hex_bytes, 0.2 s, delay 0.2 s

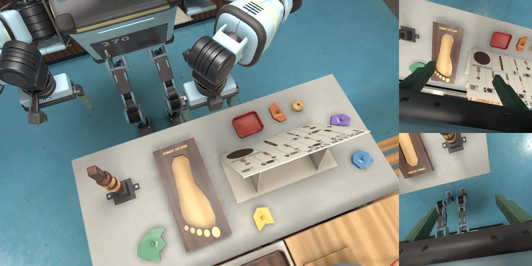R -361 677 333, 0 100 0, -94 0 -33, 110. L 23 652 324, 0 100 0, 94 0 34, 110. Base. Camera 1052, 0 93 37, 100 0 0

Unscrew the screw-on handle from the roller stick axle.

8987F48178008019725D17E67B68578A08806C75D1800800800
